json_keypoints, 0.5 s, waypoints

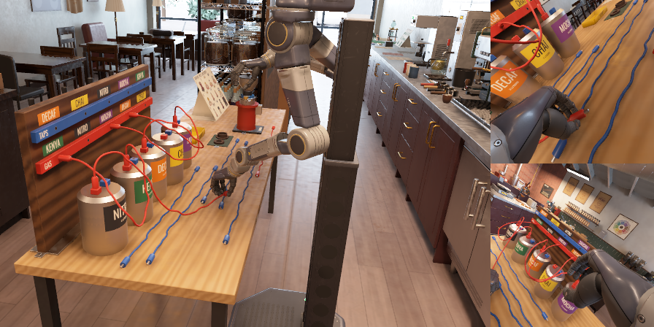R 285 -272 397, 37 31 -88, 78 40 48, 26, tips 15 27 124, 21 67 125, 4 67 125, -13 68 122, -28 70 109. L 282 -23 33, 0 -14 -99, -85 53 -7, 11, tips 16 -36 124, 21 -62 126, 4 -61 124, -12 -57 122, -28 -58 109. Base. Camera 14 1386 734, 13 -92 -37, -99 -16 4
{"right": {"points": [239.6, -308.7, 502.3, 266.7, -281.1, 386.4, 302.5, -262.7, 408.2], "thumb": [14.8, 26.6, 124.0], "index": [21.2, 67.1, 125.3], "middle": [3.9, 67.4, 125.1], "ring": [-12.9, 67.9, 121.8], "little": [-27.7, 70.0, 109.4]}, "left": {"points": [281.9, -6.1, 151.7, 268.9, -14.7, 31.7, 295.0, -31.0, 34.0], "thumb": [15.8, -36.0, 124.0], "index": [21.2, -62.3, 125.8], "middle": [4.1, -61.4, 124.1], "ring": [-12.2, -57.1, 122.2], "little": [-27.9, -58.4, 108.7]}, "base": [0.0, 0.0, 0.000]}

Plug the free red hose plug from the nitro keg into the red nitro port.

{"right": {"points": [239.6, -308.2, 502.5, 266.6, -280.7, 386.6, 302.4, -262.3, 408.3], "thumb": [14.6, 26.6, 124.0], "index": [21.3, 67.8, 125.1], "middle": [3.8, 67.4, 125.0], "ring": [-12.7, 68.4, 121.7], "little": [-27.7, 70.1, 109.4]}, "left": {"points": [329.7, 103.8, 274.9, 325.3, 64.9, 161.0, 345.2, 64.4, 162.2], "thumb": [18.3, -64.2, 110.5], "index": [20.1, -43.8, 118.8], "middle": [4.4, -55.3, 121.7], "ring": [-11.7, -52.7, 120.5], "little": [-27.9, -59.1, 108.7]}, "base": [0.1, 0.0, 0.000]}
